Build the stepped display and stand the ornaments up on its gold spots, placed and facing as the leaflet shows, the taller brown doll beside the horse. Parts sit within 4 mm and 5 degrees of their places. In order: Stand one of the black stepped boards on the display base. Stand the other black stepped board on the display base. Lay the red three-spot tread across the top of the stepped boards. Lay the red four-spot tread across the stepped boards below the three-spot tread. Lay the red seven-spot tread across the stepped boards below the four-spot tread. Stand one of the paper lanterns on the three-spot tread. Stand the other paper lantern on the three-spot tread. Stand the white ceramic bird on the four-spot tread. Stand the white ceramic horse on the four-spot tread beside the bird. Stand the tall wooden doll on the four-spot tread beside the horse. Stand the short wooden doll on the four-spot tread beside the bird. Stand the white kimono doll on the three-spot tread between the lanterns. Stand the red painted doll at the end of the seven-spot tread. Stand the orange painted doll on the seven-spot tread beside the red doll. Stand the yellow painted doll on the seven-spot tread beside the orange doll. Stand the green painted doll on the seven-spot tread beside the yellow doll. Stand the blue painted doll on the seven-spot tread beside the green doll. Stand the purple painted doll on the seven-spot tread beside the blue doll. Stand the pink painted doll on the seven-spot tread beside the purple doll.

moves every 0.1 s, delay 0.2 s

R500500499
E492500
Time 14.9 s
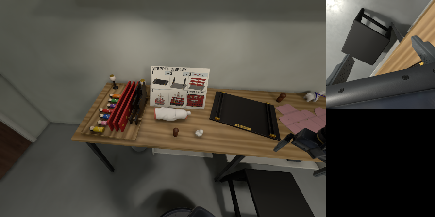C547 R618618297500600500432500573110e564528239 E547547

E471499
E441499
E409498
E382497
E362496
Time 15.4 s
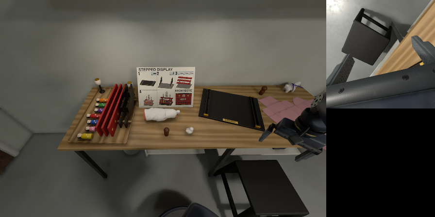C547 R606618314500600500422500562110e562528249 E538547

E350496
E349496
E360497
E380497
E409498
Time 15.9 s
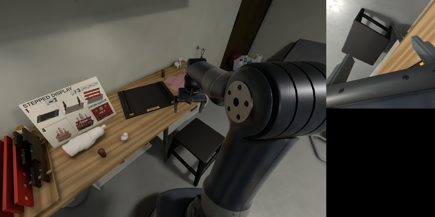C545 R510618364500600500401500484110e529528288 E491545

E444499
hold
hold
hold
hold
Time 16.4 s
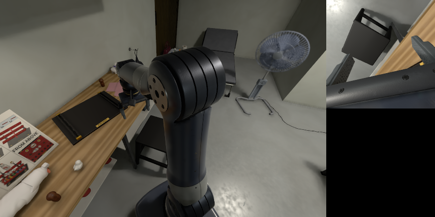C545 R466618360500600500411500454110e509529294 E472545

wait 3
R501496500e500497500
R501489500e500490500
R500481500e500483500
R500475499e501479499
R501474499e501478499
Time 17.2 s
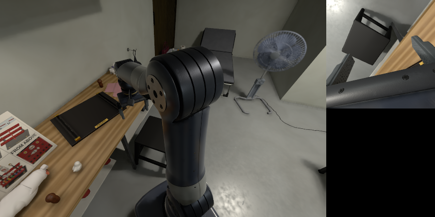C545 R466618360500600500412500453110e508529293 E472545

R501477500e500479500
R501480500e500480501
R501481500e500480500
R501480500e500480500
R500483500e499480501
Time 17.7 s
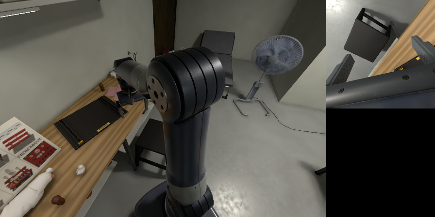C545 R466617360500600500412500453110e509527293 E472545

R500489500e499483502
hold
hold
hold
hold
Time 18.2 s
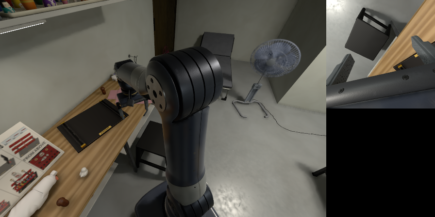C545 R466619360500600500412500453110e508529294 E472545

hold
B502502502
B507508507
B515516516
B523525525
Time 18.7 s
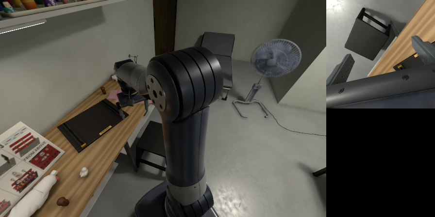C545 R465618360500600500412500453110e508529294 E472545

B530534532
B535540538
B539545542
B541548545
B541549546
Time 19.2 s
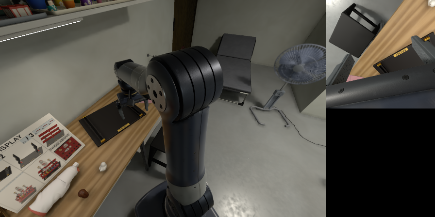C545 R465618360499600500412500453110e508529294 E472545

B541548546
B538543542
B534539537
B528532531
B522525524
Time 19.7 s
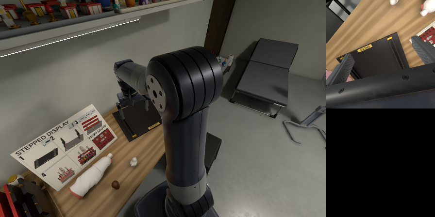C545 R466619360500600500412500453110e512529293 E472545

B514515515
B506506506
hold
hold
hold
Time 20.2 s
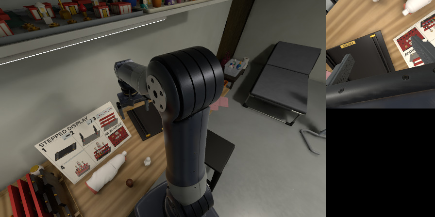C545 R466618360500600500412500453110e509529293 E472545

hold
hold
hold
E506502
E529510
E561521
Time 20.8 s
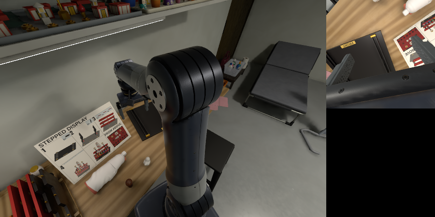C545 R466618360500600500412500453110e508529294 E472545

E590532
E605537
E600536
E576527
hold
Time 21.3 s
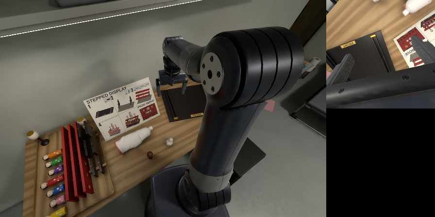C553 R517616365500600500400500490110e532526288 E494553

hold
hold
hold
hold
hold
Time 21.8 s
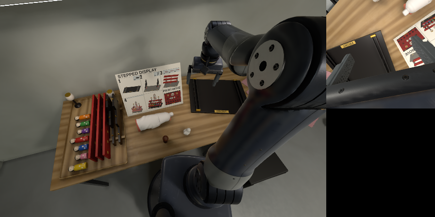C557 R544614360500600500401500511110e543525281 E506557

hold
R493502499501499500500
R484505498501499500460
R475508497502498500460
R467511497503497500460
R459513497503497500460
R453515497504497501460
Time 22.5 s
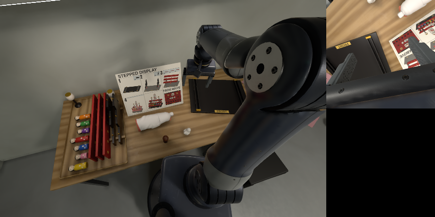C557 R536617359500600503400500508095e541524281 E506557

R451516496504496501460
R451516495504496501460
R450516496504496501461
R450516496504496501500
R450516496504497501500
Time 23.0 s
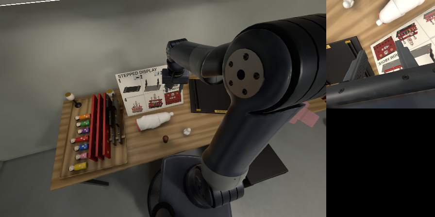C557 R510626357499600510400499501050e535525282 E506557

R450516496504497501500
R450516496504496501500
R450516497504496501500
R450516497504496501500
R451516496505496501500
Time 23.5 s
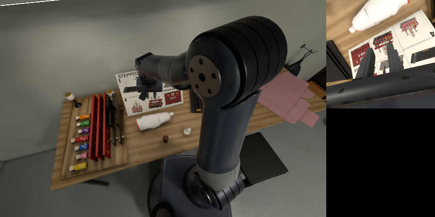C557 R479636355498598517400499494024e521530289 E506557

R450516495505496501500
R451516496504496501500
R450516496504496500500
R451515496504496501500
R451515496504496501500
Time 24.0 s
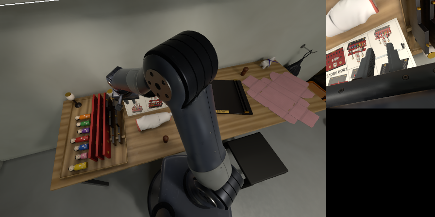C557 R454645353496597524401499487024e508536293 E506557

R451516497504496501500
R451516497504496501500
R454516497505495501500
R465519500
R477521503
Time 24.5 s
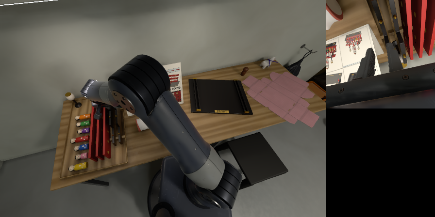C557 R426654351493595531402500480024e490548295 E506557

R489518505
R496513504
R500507502
hold
hold
